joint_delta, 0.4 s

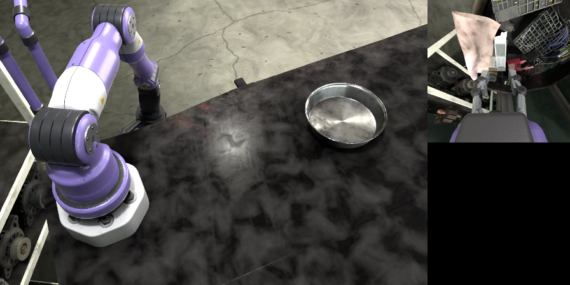R joints -58 83 83 -7 25 30, 119 249 695, -20 -11 -97, 51 -86 0, 38. Camera 81 -385 1545, 19 56 -81, 92 -39 -6

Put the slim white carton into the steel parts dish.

R501513490501496500500
